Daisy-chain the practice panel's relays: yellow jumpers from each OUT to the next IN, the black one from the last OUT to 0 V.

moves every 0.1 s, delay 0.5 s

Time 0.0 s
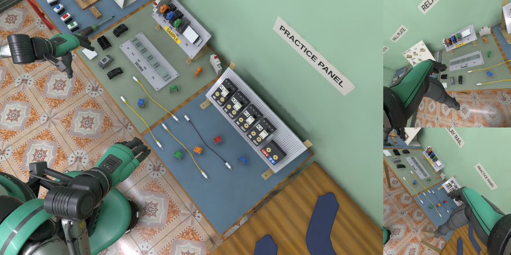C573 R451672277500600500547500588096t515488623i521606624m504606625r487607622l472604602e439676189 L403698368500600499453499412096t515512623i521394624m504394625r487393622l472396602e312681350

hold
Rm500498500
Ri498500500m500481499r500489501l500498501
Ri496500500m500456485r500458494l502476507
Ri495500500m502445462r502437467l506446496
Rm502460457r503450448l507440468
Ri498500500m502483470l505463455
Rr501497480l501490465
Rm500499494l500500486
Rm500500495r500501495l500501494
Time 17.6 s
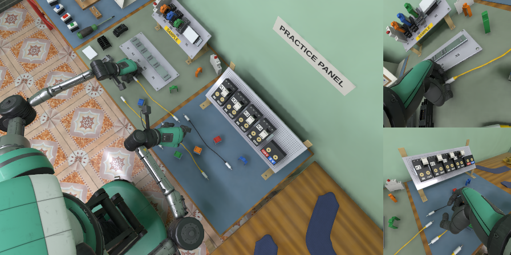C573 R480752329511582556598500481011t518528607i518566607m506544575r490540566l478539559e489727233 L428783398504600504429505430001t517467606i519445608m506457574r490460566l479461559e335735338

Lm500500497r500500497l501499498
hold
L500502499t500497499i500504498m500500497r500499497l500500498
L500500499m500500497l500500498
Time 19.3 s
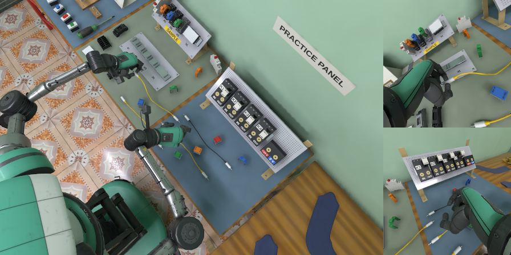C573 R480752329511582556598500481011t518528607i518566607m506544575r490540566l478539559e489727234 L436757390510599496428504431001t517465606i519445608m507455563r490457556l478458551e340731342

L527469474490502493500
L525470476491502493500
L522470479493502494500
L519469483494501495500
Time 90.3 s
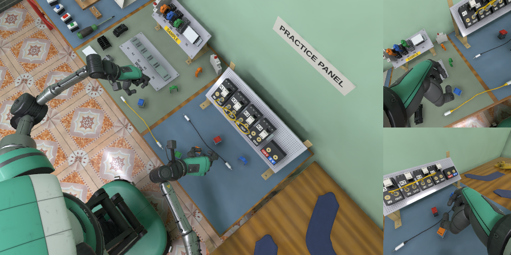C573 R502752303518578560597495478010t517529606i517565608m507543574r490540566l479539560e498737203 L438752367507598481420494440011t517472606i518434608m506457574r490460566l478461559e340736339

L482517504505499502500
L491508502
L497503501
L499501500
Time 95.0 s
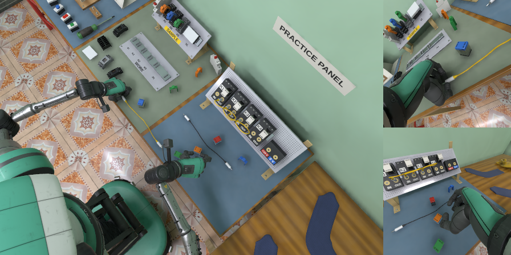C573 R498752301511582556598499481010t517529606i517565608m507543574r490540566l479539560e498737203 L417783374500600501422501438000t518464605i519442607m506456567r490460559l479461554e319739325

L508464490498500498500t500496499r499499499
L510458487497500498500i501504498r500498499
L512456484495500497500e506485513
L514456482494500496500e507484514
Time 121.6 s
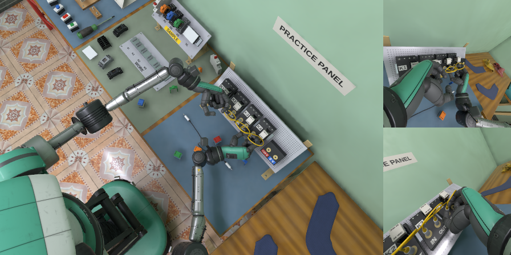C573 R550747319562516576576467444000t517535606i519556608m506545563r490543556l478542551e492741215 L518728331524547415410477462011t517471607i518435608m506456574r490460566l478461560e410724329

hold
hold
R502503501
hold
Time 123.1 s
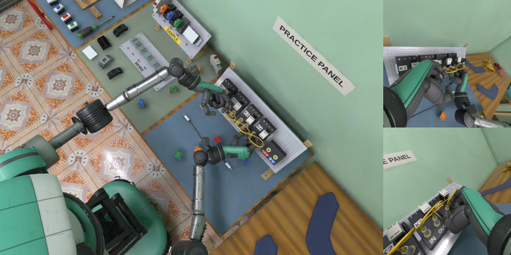C573 R551749320562517576577467445000t518535607i519556609m506545563r490543556l478542551e492741215 L518728332524547415410477462011t517471607i518435608m506456574r490460566l478461560e411724329

Rt501507496i501495494m500500506r500496504l501499503
Rt500497499i499506498m500499510r500498508l501498507
Rt500496500i499508499r500499507l500498504
Rt500495500i499508499
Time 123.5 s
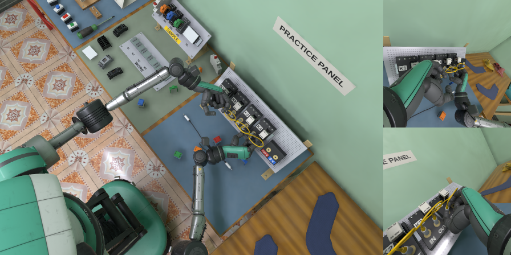C573 R551748320562517576577467444000t517535607i518555610m506545563r490543556l478542551e492741215 L518728332524547415410477462011t517471607i518435608m506456574r490460566l478461560e410724329

Ri500503500m500500502r500500502l500500502
Rt500499500
Rt500498500i499502500r500500501 L500500500501500501500
R498499497i499502500l500500501 L498501501503500501500
R495498494 L495503502505499502500
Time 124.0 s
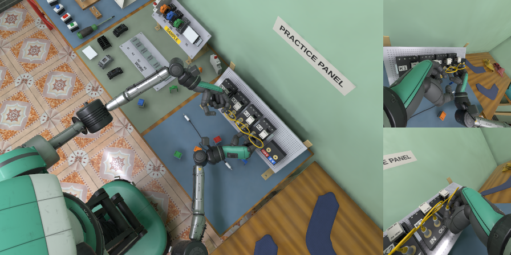C573 R551748320563517576576467444005t517532606i518562608m506544573r490540564l478540557e492741215 L518728332524547415410477462011t517471607i518435608m506456574r490460566l478461560e410724329

R491497489 L490507505509499503500
R489496484499500501500l501499501 L487509507513498505500
R489495477497499504500e509498472 L485510508515498506500
R490494470495497506500e512495464 L485510507516498506500
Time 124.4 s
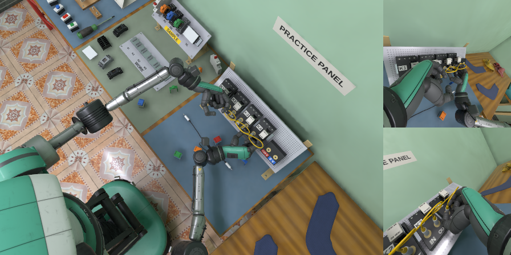C573 R551748320562517576577467445009t517530606i518565607m506543574r490540566l478540558e492741214 L518728332524548415411477462011t517471607i518435608m506456574r490460566l478461560e410724329

R491494466492496508500e511492458 L485511507517498506500
R491496464490495510500e510489458 L485512508517498506500
R490498468489495512500e508486462 L484511508516498506500
R489503474488495512500 L484512508516498506500
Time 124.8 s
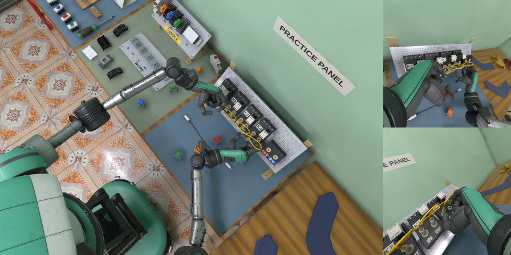C573 R547747314562519576577468445011t517529606i517565608m506544574r490540566l479539560e494742206 L514732335523562425413478456011t517471607i518435608m506456574r490460566l478461560e405726332

R490503477488494512500 L485511508516498506500
R490505478488494512500 L485513508516498506500
R489504478489495512500 L486515507516498506500
R489504478489495512500 L485520508516498506500
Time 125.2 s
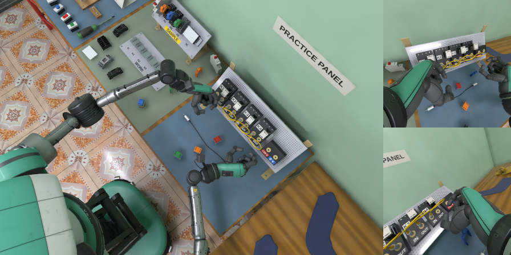C573 R542746299554536576584472454011t517529606i517566608m506544574r490540566l479539560e498738189 L507738339518580443416483448011t517471607i518435608m506456574r490460566l478461560e399727336

R489504478488495511500 L484528508515499506500e485504505
R490504479488495511500 L484536509515498506500
R490504480489494511500 L484541509514498505500
R490504481490495511500 L485540507513499505500
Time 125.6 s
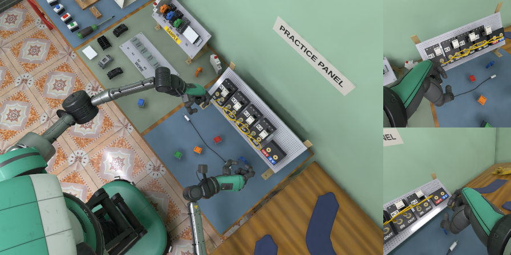C573 R537748289539557572592481465011t517529606i517566608m506544574r490540566l479539560e499732178 L500743343512593465419489442011t517471607i518435608m506456574r490460566l478461560e394727339

R493502486492496508500 L489530505510499504500
R496501491495498505500 L493518504506499502500
R498501496498499503500 L497509502
L499503500
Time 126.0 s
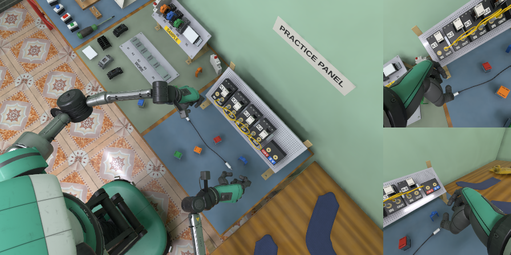C573 R532751280523574563596492475011t517529606i517566608m506544574r490540566l479539560e499726170 L493757348505599488422496438011t517471607i518435608m506456574r490460566l478461560e388731341

hold
hold
L500499500
hold
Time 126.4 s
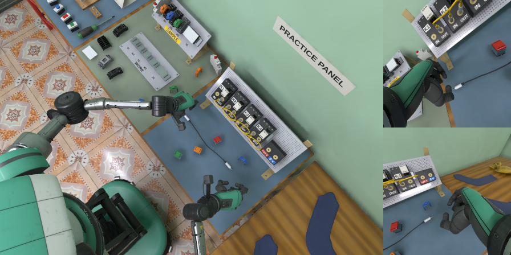C573 R528752274512581557598500480011t517529606i517566608m506544574r490540566l479539560e499724167 L488769351500600500423500437011t517471607i518435608m506456574r490460566l478461560e385734340

L500499500
hold
L500499500
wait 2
L499505500
L498511500
L497517500
L497521500
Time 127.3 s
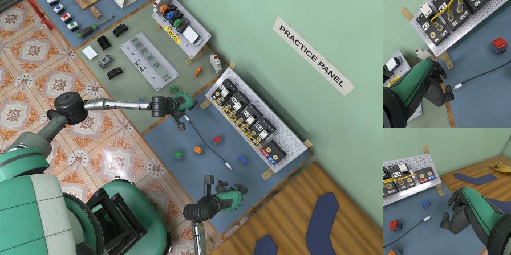C573 R528752274511582557598500481011t517529606i517566608m506544574r490540566l479539560e499724167 L488769351500600500423500437011t517471607i518435608m506456574r490460566l478461560e385734340

L498521500
L499518501
L499515500e499502500
Re501496499 L500512499
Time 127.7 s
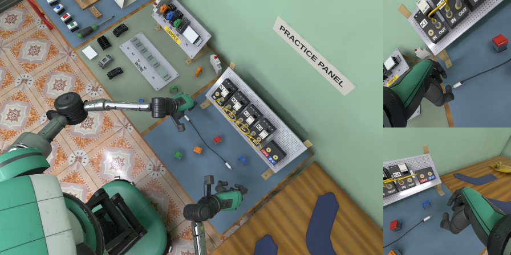C573 R528752274511582557598500481011t517529606i517566608m506544574r490540566l479539560e499724167 L488773351500600500423500437011t517471607i518435608m506456574r490460566l478461560e384735340

L500508500
L500504500
L499504500
R500500500 Li499499501
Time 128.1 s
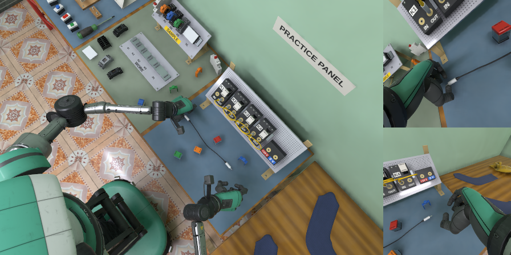C573 R528752274511582557598500481011t517529606i517566608m506544574r490540566l479539560e499724167 L487782351500600500423500437011t517471607i518435608m506456574r490460566l478461560e383738339

hold
hold
Lt500498500i500502501
Lt500495500i500504501
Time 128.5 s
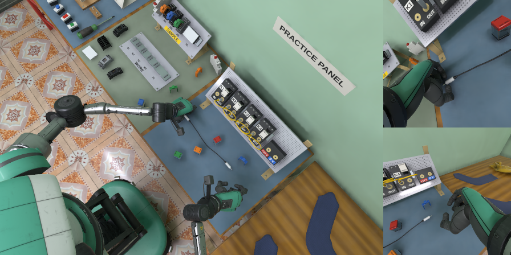C573 R528752274511582557598500481011t517529606i517566608m506544574r490540566l479539560e499723167 L487783351500600500423501437011t517471606i518435607m506456574r490460566l478461560e383738339

hold
Li500505500
hold
Lt500499500i500505500
Lt500499500
Lt500498500i500504500
Lt500497500i500504500
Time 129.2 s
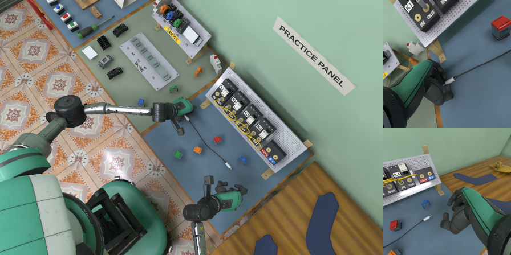C573 R528752274511582557598500481011t517529606i517566608m506544574r490540566l479539560e499723167 L488783351501600500423501437006t517467606i518437607m506456574r490460566l478461560e383738339

Lt500501500
Lt500503500i500504500
Li500504500
Li500504500
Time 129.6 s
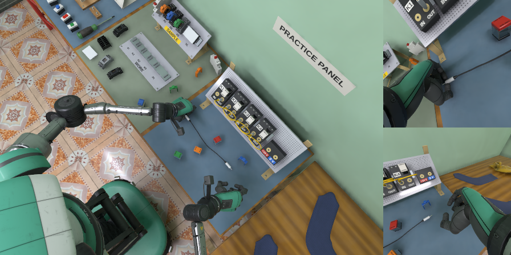C573 R528752274511582557598500481011t517529606i517566608m506544574r490540566l479539560e499723167 L487783351501600500423501437003t517466606i518440607m506456574r490460566l478461560e383738339

Li500504500
Li500504500
Li500504500
Li500504500
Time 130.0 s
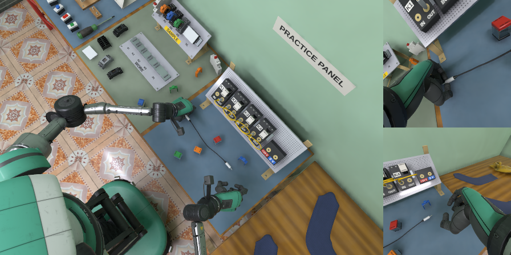C573 R528752274511582557598500481011t517529606i517566608m506544574r490540566l479539560e499723167 L487783351501600500423501437003t517467606i518442607m506456574r490460566l478461560e383738339

Li500505500
Lt500499500i500501500
Lt501497499i501502499m500500499r500500499l501500499
Lt501496498i501503498m500500497r500500497l501500497
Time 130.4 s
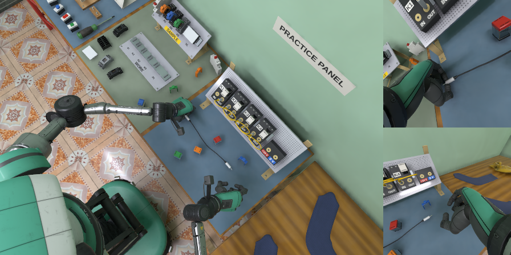C573 R528752274511582557598500481011t517529606i517566608m506544574r490540566l479539560e499723167 L488783351501600500423501437003t517468606i519444608m506456574r490460566l478461560e383738339

hold
Lt500498499m500500497r500500497l501500497
Lm500500497r500500497l501500498
Lm500500497r500500497l500500498
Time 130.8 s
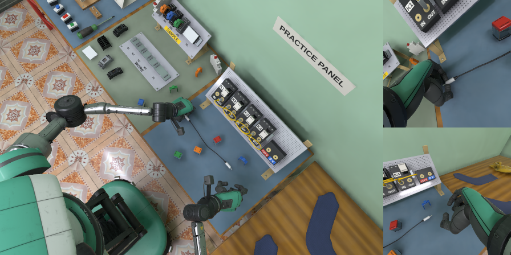C573 R528752274511582557598500481011t517529606i517566608m506544574r490540566l479539560e499723167 L487783351501600500423501437002t517467606i519445608m506456574r490460566l478461560e383738339

Lt500498499i500504499m500500497r500500497l500500498
L499501499m500500497r500500497l500499498
L499499499t500497499i500505499m500500497l500499498
L499493498m500500497r500499498l500499498
